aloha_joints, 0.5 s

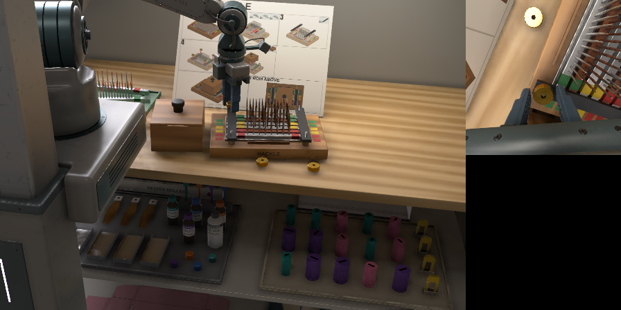R joints -17 83 -71 101 86 70 152, 510 -247 66, -1 0 -100, -81 -58 1, 36. Torso joints 585. Base. Camera -883 -466 716, 86 13 -49, 16 -99 2
[-0.292, 1.451, -1.234, 1.768, 1.507, 1.219, 2.648, 0.32, 0.585, 0.000, 0.000, 0.000]

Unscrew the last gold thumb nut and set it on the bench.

[-0.289, 1.448, -1.232, 1.767, 1.506, 1.218, 2.681, 0.00, 0.585, 0.000, 0.000, 0.000]
